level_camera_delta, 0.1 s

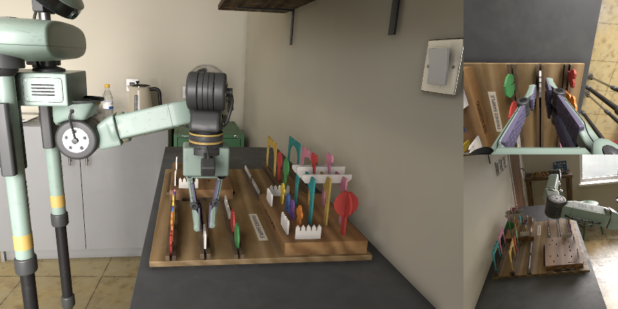R -43 306 684, 0 100 1, -99 0 -12, 16. Base. Camera 386, 1 25 97, 100 -3 0

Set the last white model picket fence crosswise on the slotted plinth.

R501522499499500500500 B500500500
